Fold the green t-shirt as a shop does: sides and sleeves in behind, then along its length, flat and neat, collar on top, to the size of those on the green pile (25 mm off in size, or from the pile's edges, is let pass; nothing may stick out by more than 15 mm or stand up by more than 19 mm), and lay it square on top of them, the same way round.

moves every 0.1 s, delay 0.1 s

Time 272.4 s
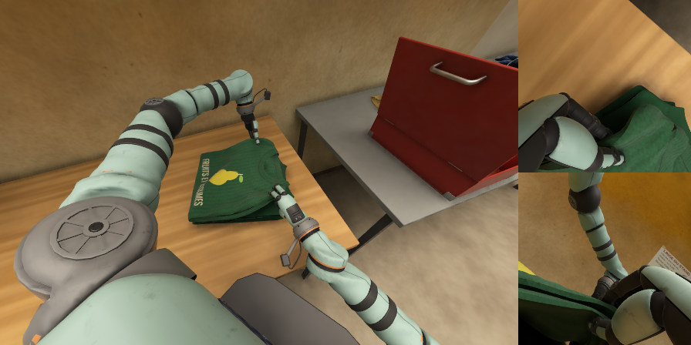C550 R501607319461555574473417548003t514534603i518549605m503550604e575617224 L488607378526556421518417447002t513472606i517457606m504458607e437552339 E533544

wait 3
R500499499 L501500497
R500500500 L501503496
R500500500 L501505495
R500500501 L502506495
R501500501 L503507494
R501501501 L502507493
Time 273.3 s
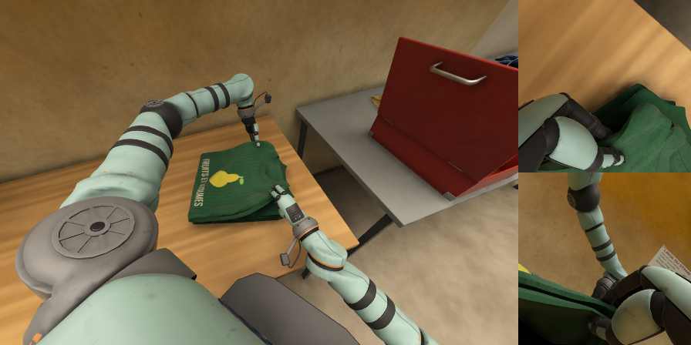C550 R501608320461555574473417548003t514534603i518549605m503550604e575617224 L489610377526556421518417447002t513472606i517457606m504458607e437553339 E533544

R500501501499500500500 L502507494
R500501501 L502507494
L502506494
R500500500 L502504495
L501501496t502477492i500511495m500508495
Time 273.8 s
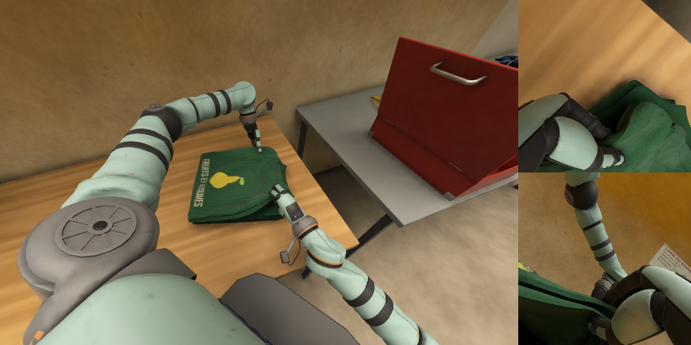C550 R501609321461556573473417549003t514534603i518549605m503550604e574617225 L490614374526556421518417447002t513472606i517457606m504458607e436556339 E533544

L501498496t501486496i501504498m499502497
L501497496t500499498i501491500m499491499
L501497496t500494499i500498500m499498498
L501497496t500500499i499494499m500494498
L501497496t500499499i499498499m500497498
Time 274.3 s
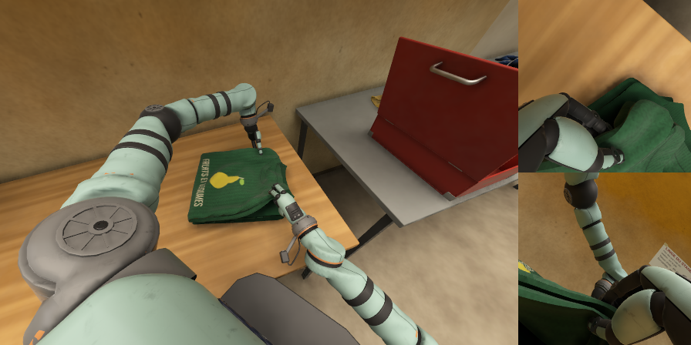C550 R501609321461556573473417549003t514534603i518549605m503550604e574617225 L491615373526556421518417447006t513471605i518452606m503452606e435556338 E533544

L501497496t500506498i499491498m500491498
L501497496t500503499i500498500m500498500
L500496496t500508500i501494501m500495501
L501497496t500509501i501493501m500493501
L502498496
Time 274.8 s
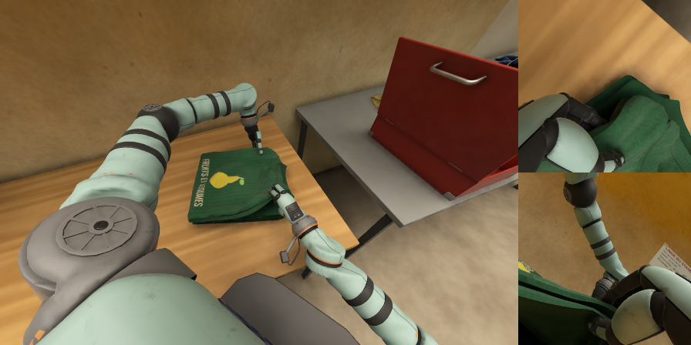C550 R501609321461556573473417549003t514534603i518549605m503550604e574617225 L491614371526556421518417447015t513474604i517446605m503446605e434555338 E533544

L503500496t500502500i500498500m500498500
L504501495t500503500i500498500m500498500
L505501495501500500500t500502500
L506500496i500498500m500498500
L506499496i500498500
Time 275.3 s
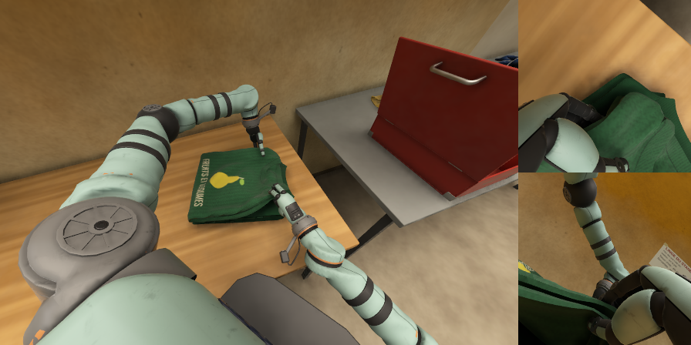C550 R501609321461556573473417549003t514534603i518549605m503550604e574617225 L493615370526557422518418446029t513481604i518440605m503439605e434555338 E533544

L506498496t500501500
L507498496
L507498497
L507497497
L507497498
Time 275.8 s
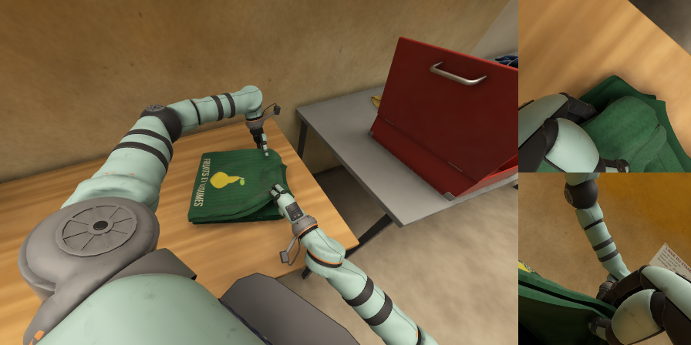C550 R501609321461556573473417549003t514534603i518549605m503550604e574617225 L496615369526557422518418446032t513483604i518438606m503438605e436556339 E533544

L506497498
L505496498
L504496498501500500500
L503497499
hold
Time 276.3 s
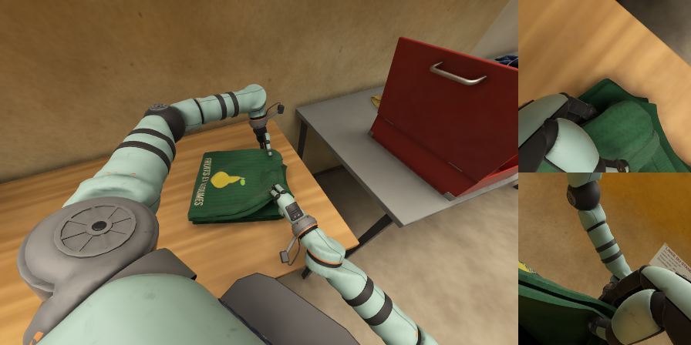C550 R501609321461556573473417549003t514534603i518549605m503550604e574617225 L499614368526557422518418446032t513483604i518438605m503438605e438556339 E533544

Li500501500
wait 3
L500499498t500498500i500502500m500503500
L500500499t500495499i500503499m500501499
L500500500t500498500i500503500m500502500
L500500500t500496500i500505500m500505500
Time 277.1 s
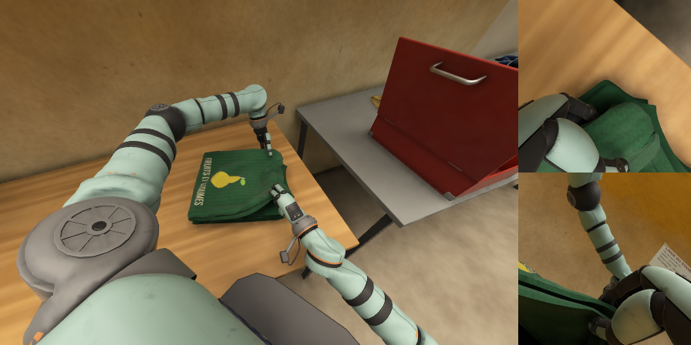C550 R501609321461556573473417549003t514534603i518549605m503550604e574617225 L499615369526557422518418446027t513480604i518441605m503440605e438556339 E533544

L500500499m500504500
L500500499t500496500i500505500m500505500
L500500499t500496500i500505500m500505500
L500500500t500496500i500505500
Li500505500m500505500
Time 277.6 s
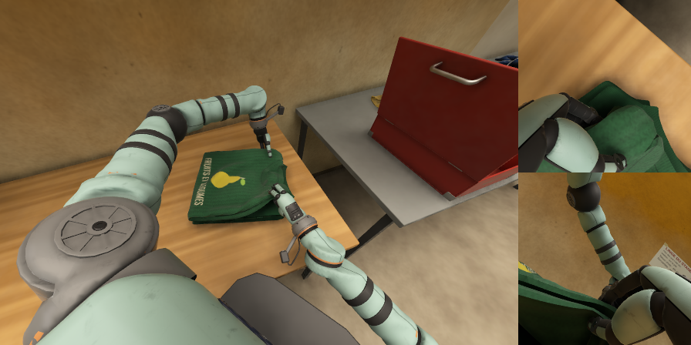C550 R501609321461556573473417549003t514534603i518549605m503550604e574617225 L499616369526557422518418446016t513476604i518447605m503446605e438556339 E533544

L499500499t500496500i500506500m500505500
L499500499t500496500i500506500m500505500
L500500499t500496500i500506500m500505500
L500499499t500495500i500507499m500505500
Lt500494500i500507499m500505500
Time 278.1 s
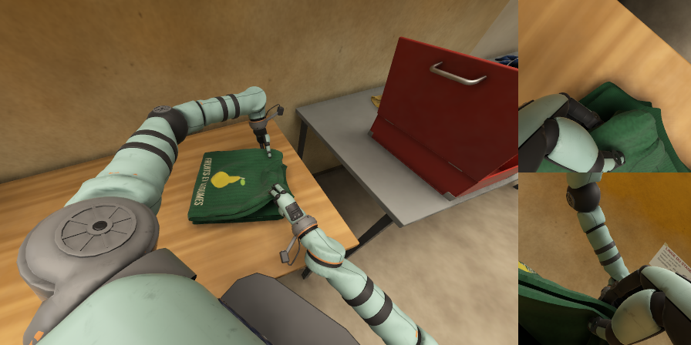C550 R501609321461556573473417549003t514534603i518549605m503550604e574617225 L499617370526557422518418446007t513473605i518454606m503452606e439557339 E533544

Lt500493500i500507498m500506500
R500498499500500499500 Lt500497499m500507499
R500498498 L500497500500499499500i499503499m500508499
R501499498500501498500 L500496501500499498500t501486496i499507497m501504497
R501499498501502497500 L499495502500499497500t502477493i498511495m501505496
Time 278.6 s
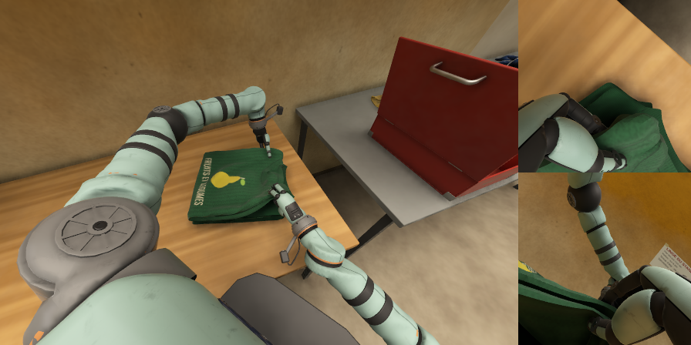C550 R501609321462557573472418549003t514534603i518549605m503550604e574617225 L499616370527557422517418446005t512476606i518458606m503458607e438557339 E533544

R500498497501502497500 L499495502500498496500t503469489i498516493m501507495
R499499497500503497500 L498495503499498496500t503469488i498516492
R500499497500503496500 L498494503499498496500
R500499498501503496500 L499494503500498495500m501509495
R500499498501503496500 L499494504500498494500
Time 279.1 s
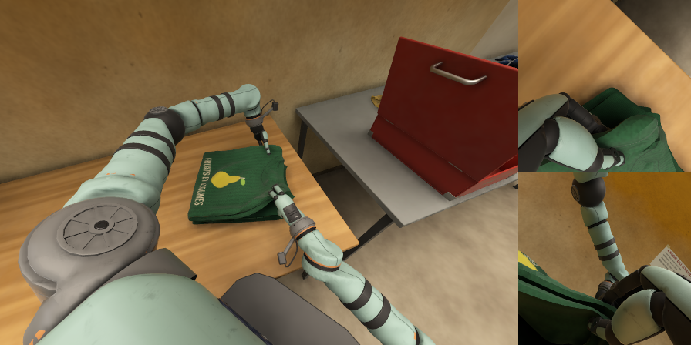C550 R501610321469558575469419550003t514534603i518549605m503550604e573617225 L498614373534554423513416447003t512472606i517457606m503456606e437557339 E533544

R500499497501502496500 L498494504500498495500
R501499497501502496500 L497494504500498495500
R501499497501503496500 L498494503499498495500
R500499497500503496500 L499494503499498495500
R500499498500503496500 L499494503500498495500
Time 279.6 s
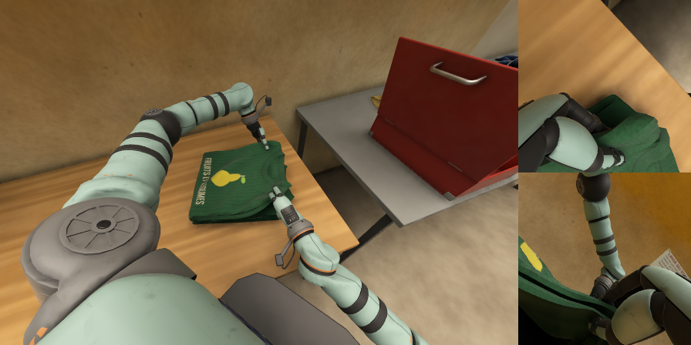C550 R502610320478559577466421551003t514534603i518549605m503550604e572618224 L497612375542549424506415448003t513472606i517457606m504456606e434558338 E533544

R500499498501502497500 L499495503500499496500
R500499497501502497500 L499496502500499497500
L499496501500499497500
R500498498500501499500
L500497499
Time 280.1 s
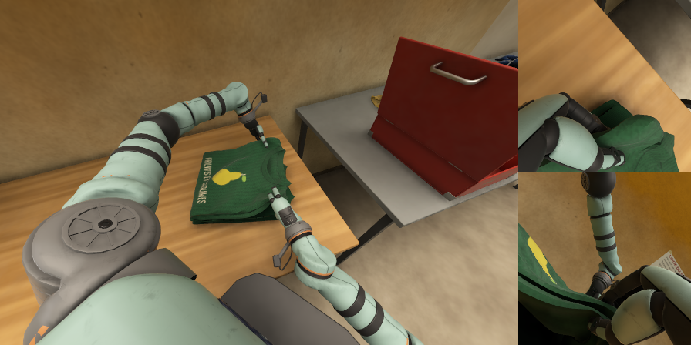C550 R502610320483560579464422551003t514534603i518549605m503550604e570619224 L497610377547546425502414449003t513472606i517457606m504456606e433558338 E533544

hold
hold
hold
R501503499 L501504499
R502508499499500499500 L502509499501499501500
R502511498497500499500 L503512499502499501500
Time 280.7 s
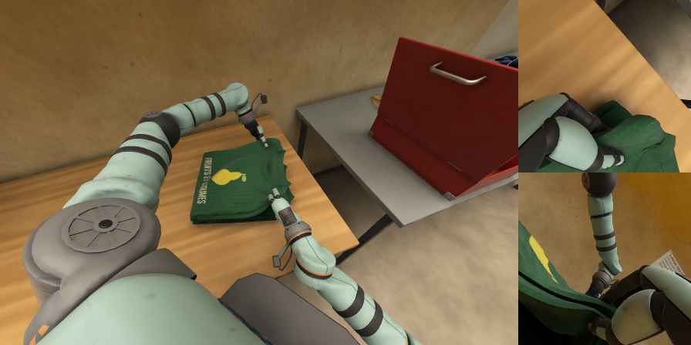C550 R502611320484560578463423552003t514534603i518549605m503550604e570619223 L497612378547546425502414449003t513472606i517457606m504456606e433559338 E533544

R502512498497501499500 L504513499502499501500
R502511499498501500500 L503511499502500503500
R502509499498500501500 L502508499502501505500
R502508498497500503500e503499499 L502507499502501506500
R502508498497500505500 L502506499502501506500
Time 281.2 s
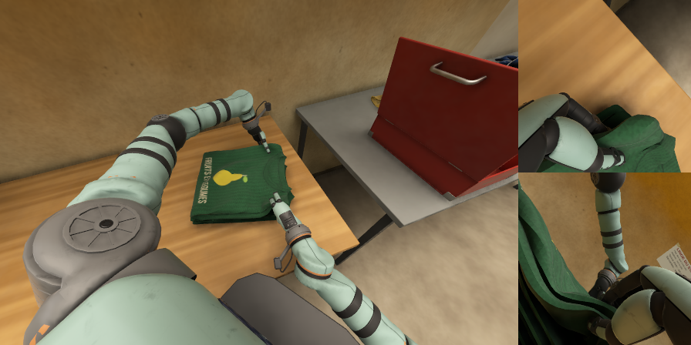C550 R503618319484564575464425556003t514534603i518549605m503550604e569620221 L498619378544551426507416446003t513472606i517457606m504456606e436562338 E533544

R502507499498499506500 L502504499502501507500
R501506499498499505500 L502503498502501507500
R501505499498500504500 L501503498502502506500
R501503499498500504500 L501501499501502505500
R501501499499500504500 L501500499501501505500
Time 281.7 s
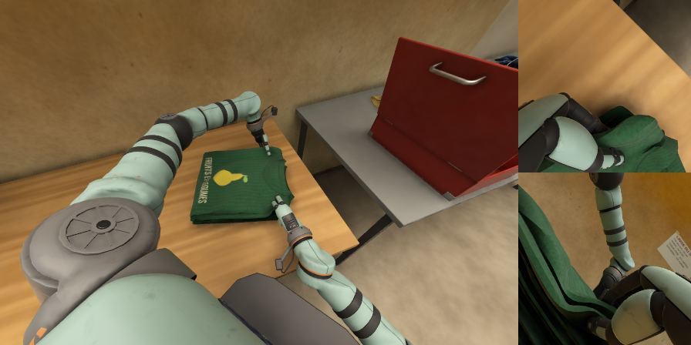C550 R503623320478565572471425559003t514533603i518549605m503550604e569620220 L498622378535558427515419443003t513472606i517457606m504456606e440562339 E533544

R501500499499500504500 L501499498501500504500t503472489
R500498500 L501498497501501503500t502478491i499513494m499506496
R499497500500499501500 L501497497t501487496i500504498m499501498
R500497501t501511496i499491497m500497499 L501496497500500501500t500500499i500493500m499493499
R500497501t500500499i500499499m500501500 L501496497500500501500t500496499i500497499m500498499
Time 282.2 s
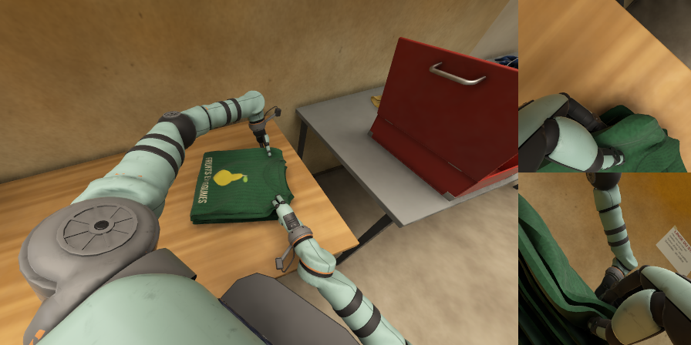C550 R503623320474565571474424560003t514533603i518549605m503550604e569621219 L499622377531560427519420442004t512472605i518455606m503454606e443561339 E533544

R500496501500500501500t499492501i500504500m500504501 L501496497500500501500t500502499i499493498m501493499
R500496501 L501496496500500501500t500499499i500497499m501498500
R499496501500499501500t499488502i500508501m500507501 L501496496500501501500t501506499i499491499m501492500
R499497501t500493501i500505500m500503500 L501496497500501502500t501504499i500497500m500497500
R500497501t500493500i500506500m500506500 L502496497t501509500i500493501m499493500
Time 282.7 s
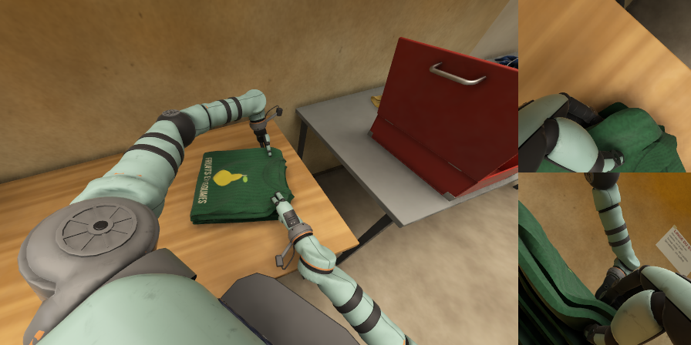C550 R503621321473565571474424560019t512524604i518555605m503556605e569620221 L499621376529561426520421442015t513474604i517446605m504446605e442560339 E533544

R500496501500500501500t500498500i500502500m500502500 L502496496500500501500t500504500i500498501m499498500
R500496500t500495500i500506500m500506500 L501496496500500501500t500508500i500493500m500493500
R500497500i500504500 Lt500505500i500495500
L501497497
Lm500498500
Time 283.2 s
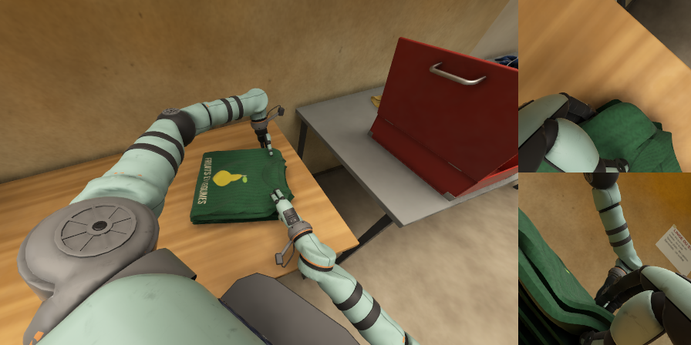C550 R503621322472565571475424560032t512517604i518562605m503562605e569620222 L500620375528561426521421443031t513483604i518439605m504439605e443559339 E533544

R500498499
hold
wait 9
R502498499 L501498499
R503499499i500501500 L503498499t500501500
R504499499 L505499498
